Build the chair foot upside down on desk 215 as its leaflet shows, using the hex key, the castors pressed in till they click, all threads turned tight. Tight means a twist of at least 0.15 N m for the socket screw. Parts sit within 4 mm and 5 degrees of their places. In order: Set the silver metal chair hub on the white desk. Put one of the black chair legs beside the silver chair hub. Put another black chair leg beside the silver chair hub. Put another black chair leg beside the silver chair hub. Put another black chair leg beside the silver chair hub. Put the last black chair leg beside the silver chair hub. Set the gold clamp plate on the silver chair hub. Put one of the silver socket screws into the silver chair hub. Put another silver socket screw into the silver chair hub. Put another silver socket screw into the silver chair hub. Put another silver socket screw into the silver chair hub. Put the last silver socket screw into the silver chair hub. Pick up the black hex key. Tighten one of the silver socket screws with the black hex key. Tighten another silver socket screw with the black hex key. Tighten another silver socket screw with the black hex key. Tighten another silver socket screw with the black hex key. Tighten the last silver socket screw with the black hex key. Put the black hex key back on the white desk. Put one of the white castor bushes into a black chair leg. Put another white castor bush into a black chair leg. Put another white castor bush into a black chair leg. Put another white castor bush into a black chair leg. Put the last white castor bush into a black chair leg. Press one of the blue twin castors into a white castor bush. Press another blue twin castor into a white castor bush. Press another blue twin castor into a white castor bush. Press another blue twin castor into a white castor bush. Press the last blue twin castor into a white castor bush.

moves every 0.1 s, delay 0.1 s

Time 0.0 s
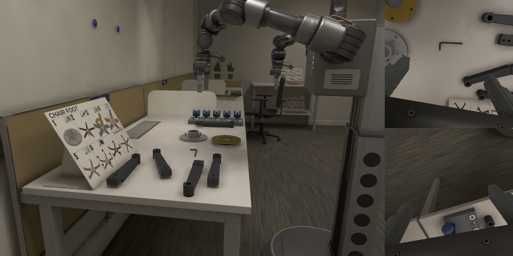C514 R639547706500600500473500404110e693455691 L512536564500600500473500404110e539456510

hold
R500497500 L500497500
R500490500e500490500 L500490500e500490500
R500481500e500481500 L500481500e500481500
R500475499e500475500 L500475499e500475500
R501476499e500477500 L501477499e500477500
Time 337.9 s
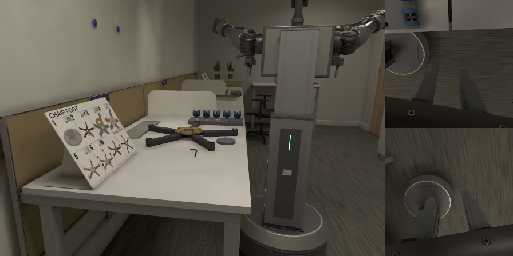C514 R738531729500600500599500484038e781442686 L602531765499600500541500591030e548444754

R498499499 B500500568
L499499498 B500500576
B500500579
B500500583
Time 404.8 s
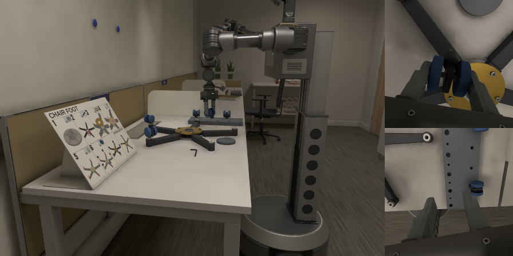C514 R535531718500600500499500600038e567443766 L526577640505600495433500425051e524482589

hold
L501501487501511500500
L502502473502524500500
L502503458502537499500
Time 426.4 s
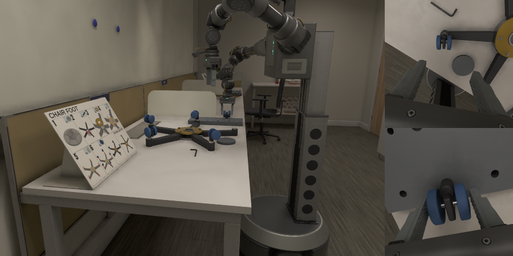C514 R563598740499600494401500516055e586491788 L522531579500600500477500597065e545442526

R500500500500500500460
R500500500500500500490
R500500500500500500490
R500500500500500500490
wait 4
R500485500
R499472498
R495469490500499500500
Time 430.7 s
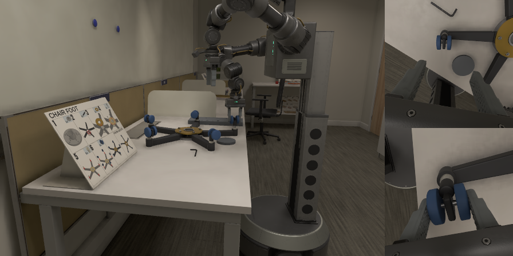C514 R563589649500600500401500489051e536493696 L522531579500600500477500597065e545442526

R500511500501500500500
R500513500
R500511500
R500510500
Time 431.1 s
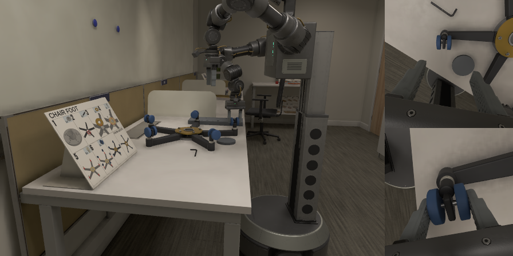C514 R563592649500600501401500489051e536495695 L522531579500600500477500597065e545442526

R500511500
R500512500
R500511501
R500507501
R500502500
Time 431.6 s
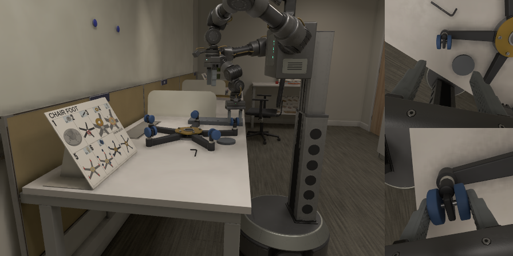C514 R563592649500600501401500489051e536495695 L523531579500600500477500597065e545442526

R500499501
R500497501
hold
hold
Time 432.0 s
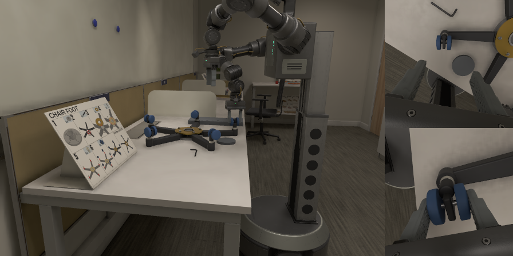C514 R563592649500600501401500489051e536495695 L522531578500600500477500597065e545442526

R500497500500500499514
hold
hold
hold
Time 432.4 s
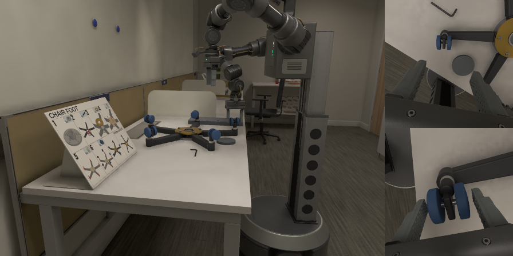C514 R563592649500600501401500489065e536495695 L522531579500600500477500597065e545442526

R500498500
R500490500
R500481501
R500472500
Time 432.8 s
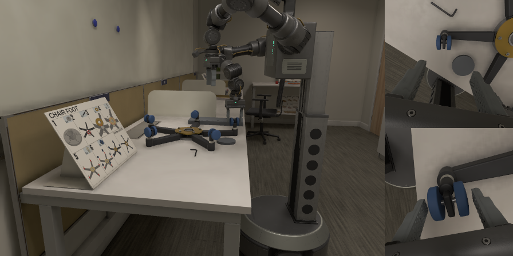C514 R563589649501600501401501489065e536494695 L522531579500600500477500597065e545442526

R500466500500500500540
R500457500500500500540e497459500
R500449500500500500540e500441496
R500449500500500500528e502439498
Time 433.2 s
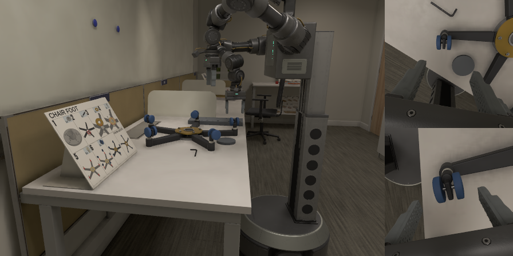C514 R563576649500600500401500489090e535483695 L522531579500600500477500597065e545442526

R501458500
R501475500
R500489501
hold
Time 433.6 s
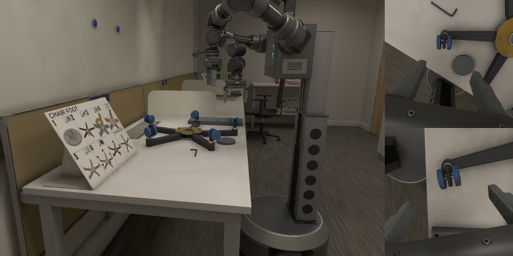C514 R563562649500600500401500489110e536465695 L522531579500600500477500597065e545442526

hold
hold
hold
hold
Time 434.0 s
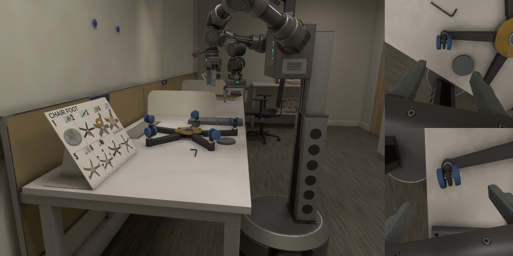C514 R563561649500600500401501489110e536465695 L522531579500600500477500597065e545442526

hold
hold
hold
hold
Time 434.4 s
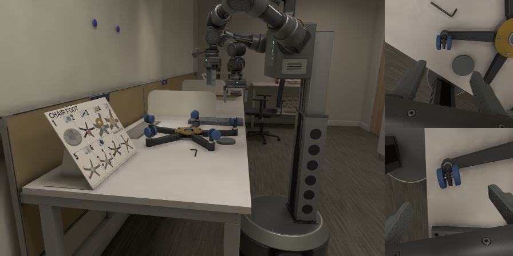C514 R563562649500600500401501489110e536465695 L522531579500600500477500597065e545442526

hold
hold
hold
hold
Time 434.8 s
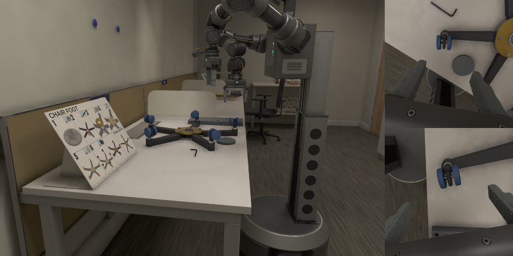C514 R563561649500600500401500489110e536465695 L522531579500600500477500597065e545442526

done
